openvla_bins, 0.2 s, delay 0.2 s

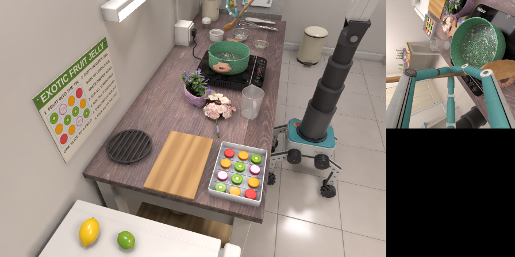R 215 -553 1331, 7 99 -14, 28 11 95, 5, tips 0 -7 198, 5 1 198, -13 8 199. Base. Camera 808, 0 -72 -69

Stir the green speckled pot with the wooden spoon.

138 119 162 143 108 123 0 128 128 128 128 128 128 128 128 128 128 128 128
